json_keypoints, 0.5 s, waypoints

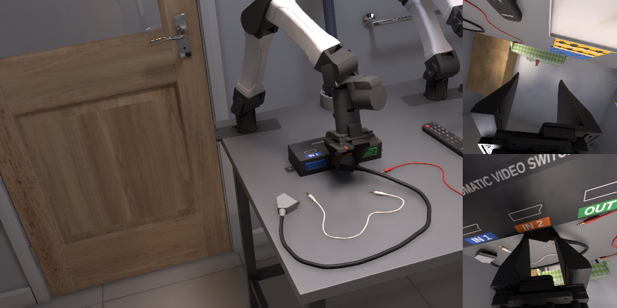R 382 -109 35, 30 2 -95, -1 100 2, 46. L 351 298 120, 90 -13 -41, 10 99 -8, 75. Camera 1347 -478 707, -85 8 -52, 16 98 -11
{"right": {"points": [346.2, -110.6, 149.4, 382.2, -141.5, 34.3, 381.6, -75.6, 35.4]}, "left": {"points": [243.0, 313.1, 169.3, 356.2, 344.9, 116.1, 346.5, 250.7, 124.0]}}

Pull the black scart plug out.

{"right": {"points": [347.6, -109.9, 149.5, 390.7, -128.4, 35.6, 379.3, -73.7, 36.1]}}
